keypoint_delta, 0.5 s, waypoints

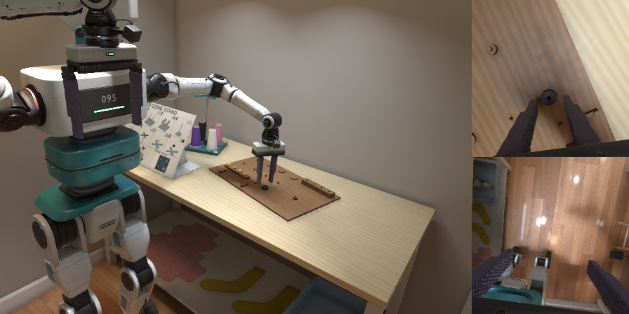R -257 244 710, 0 100 0, -63 0 -77, 128. L 164 647 1303, -1 100 0, -93 -1 -35, 44. Base. Camera 701, 2 39 92, 100 -6 0

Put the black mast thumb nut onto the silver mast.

R499500500 L503509496502501500502499500 B500500500
